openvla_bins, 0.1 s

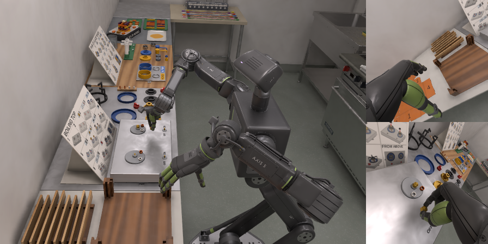R -154 23 1680, -5 83 55, -44 -51 73, 3, tips 15 34 124, 16 59 125, 6 45 63, -10 43 56, -22 42 51. L 0 184 1008, -5 83 55, 100 2 7, 96, tips 15 12 123, 21 -106 124, 4 -106 125, -13 -107 122, -28 -104 102. Base. Camera 1060, 5 -83 -55

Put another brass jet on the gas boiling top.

125 132 120 128 117 120 1 128 128 128 128 128 128 128 128 128 128 128 128 128 128 128 128 128 128 128 128 128 255 128 128 128 128 128 128 128 128 128 128 128 128 128 128 128 128 128 128
